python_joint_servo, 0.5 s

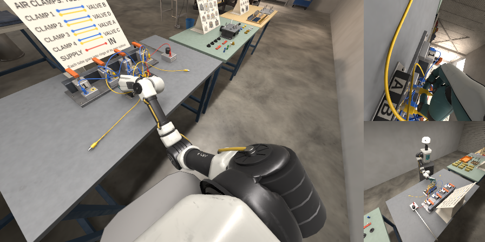R joints 35 -2 96 31 -57 -101, 705 -157 70, 91 -18 -37, 21 98 5, 2, tips 17 34 107, 18 56 108, 6 45 62, -10 44 55, -22 42 50. Torso joints 266. Base. Camera 102 -49 504, 43 -38 -82, -59 -80 6
arm.servo_j([0.613, -0.029, 1.675, 0.533, -0.992, -1.766])
arm.gripper.move(0.002)
arm.move_thumb(0.017, 0.034, 0.107)
arm.move_index(0.018, 0.056, 0.108)
arm.move_middle(0.006, 0.045, 0.062)
arm.move_ring(-0.010, 0.044, 0.055)
arm.move_little(-0.022, 0.042, 0.050)
torso.move(0.266)
base.move(0.000, 0.000, 0.000)

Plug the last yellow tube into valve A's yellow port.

arm.servo_j([0.590, -0.024, 1.646, 0.560, -0.946, -1.797])
arm.gripper.move(0.000)
arm.move_thumb(0.018, 0.045, 0.101)
arm.move_index(0.020, 0.046, 0.102)
